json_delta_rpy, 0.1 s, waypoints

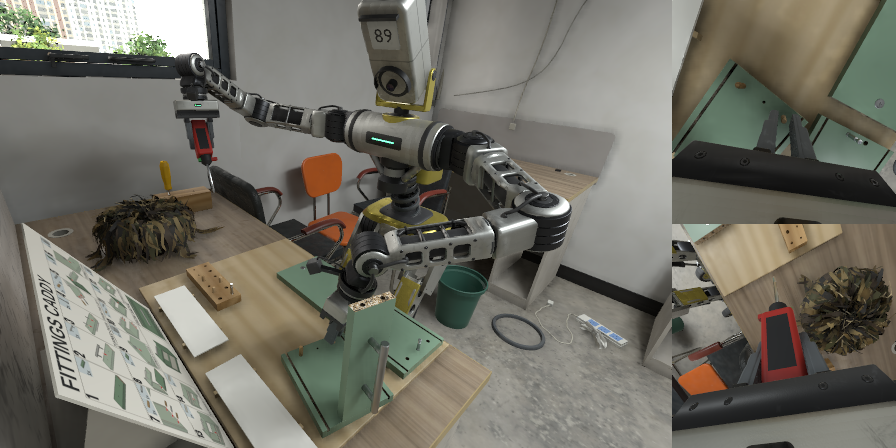R 426 -410 302, 4 15 -99, 96 -26 0, 42. L 484 199 50, 7 -25 -97, -98 -18 -2, 17. Base. Camera 869 530 533, -67 -60 -43, -69 72 6

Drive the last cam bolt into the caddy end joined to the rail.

{"right": {"position": {"x": 0.3, "y": 1.0, "z": 0.6}, "rotation": {"roll": -0.2, "pitch": 0.0, "yaw": -0.1}, "grip": 0.29}, "left": {"position": {"x": 1.6, "y": -2.5, "z": 20.2}, "rotation": {"roll": 0.3, "pitch": 0.1, "yaw": 0.0}}, "base": {"forward": -0.1, "left": 0.0, "turn_left": 0.0}}
